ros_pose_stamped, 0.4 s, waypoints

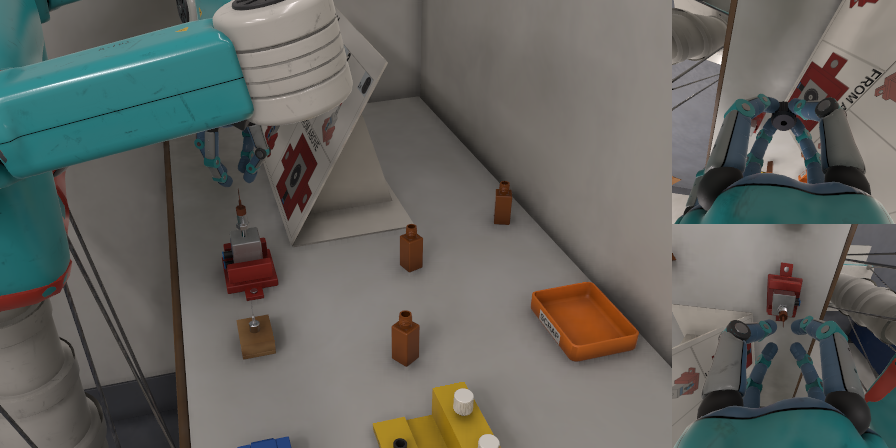R 338 -78 162, -1 -1 -100, -72 69 0, 26, tips 0 -20 124, 20 0 123, 0 20 123, -20 0 123. L 383 87 184, 1 -1 -100, 42 91 0, 20, tips 0 16 122, 16 0 123, 0 -17 123, -17 0 122. Base. Camera 215 -898 573, 25 82 -52, 94 -32 -5
right_pose: {position: {x: 0.3379, y: -0.0781, z: 0.1623}, orientation: {x: 0.393, y: -0.920, z: 0.001, w: 0.003}}
right_gripper: {position: 0.0260}
right_thumb: {thumb_x: 0.0000, thumb_y: -0.0198, thumb_z: 0.1236}
right_index: {index_x: 0.0197, index_y: 0.0000, index_z: 0.1231}
right_middle: {middle_x: 0.0000, middle_y: 0.0196, middle_z: 0.1231}
right_ring: {ring_x: -0.0197, ring_y: 0.0000, ring_z: 0.1231}
left_pose: {position: {x: 0.3835, y: 0.0872, z: 0.1837}, orientation: {x: 0.212, y: 0.977, z: -0.002, w: 0.004}}
left_gripper: {position: 0.0197}
left_thumb: {thumb_x: 0.0000, thumb_y: 0.0160, thumb_z: 0.1224}
left_index: {index_x: 0.0162, index_y: 0.0000, index_z: 0.1227}
left_middle: {middle_x: 0.0000, middle_y: -0.0172, middle_z: 0.1226}
left_ring: {ring_x: -0.0170, ring_y: 0.0000, ring_z: 0.1224}
base: {forward: 0.0000, left: 0.0000, turn_left: 0.000}

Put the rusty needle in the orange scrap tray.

right_pose: {position: {x: 0.3390, y: -0.0805, z: 0.1310}, orientation: {x: 0.388, y: -0.922, z: 0.004, w: 0.000}}
right_gripper: {position: 0.0262}
right_thumb: {thumb_x: 0.0000, thumb_y: -0.0199, thumb_z: 0.1236}
right_index: {index_x: 0.0201, index_y: 0.0000, index_z: 0.1235}
right_middle: {middle_x: 0.0000, middle_y: 0.0193, middle_z: 0.1239}
right_ring: {ring_x: -0.0201, ring_y: 0.0000, ring_z: 0.1235}
left_pose: {position: {x: 0.3833, y: 0.0868, z: 0.1839}, orientation: {x: 0.212, y: 0.977, z: -0.002, w: 0.004}}
left_gripper: {position: 0.0052}
left_thumb: {thumb_x: 0.0000, thumb_y: -0.0047, thumb_z: 0.1095}
left_index: {index_x: -0.0138, index_y: 0.0000, index_z: 0.1027}
left_middle: {middle_x: 0.0000, middle_y: 0.0128, middle_z: 0.1016}
left_ring: {ring_x: 0.0125, ring_y: 0.0000, ring_z: 0.1030}
base: {forward: 0.0002, left: 0.0000, turn_left: 0.000}
